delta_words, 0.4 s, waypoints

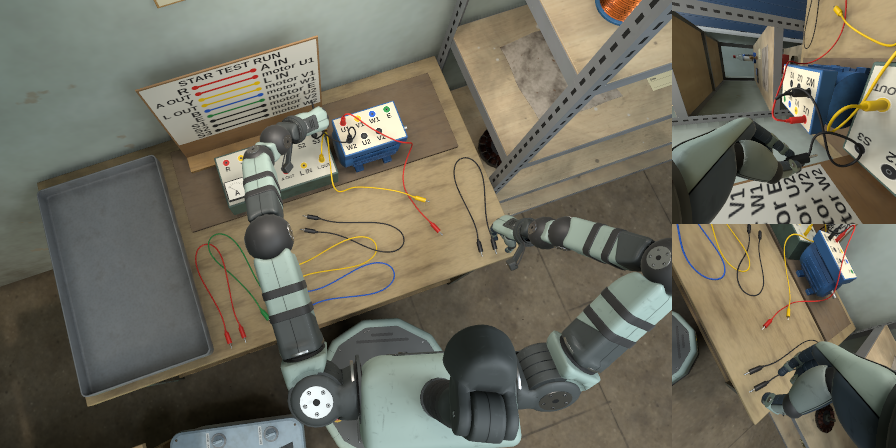R 411 1297 268, 17 94 -28, -54 33 78, 17, tips 13 19 104, 12 60 105, 6 36 62, -8 34 55. L -58 1238 579, -10 80 59, -96 7 -26, 0, tips 12 -30 105, 13 -48 106, 5 -38 53, -8 -36 47. Base. Camera 2268, 0 97 24, 100 0 0

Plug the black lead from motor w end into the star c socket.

R right 0t500500500i500500500m500500500r500501500 L right 1 down 61 tipaway 7 cw 4 tipleft 6 open 1t502487496i502513496m500500500r500500500 B500500500
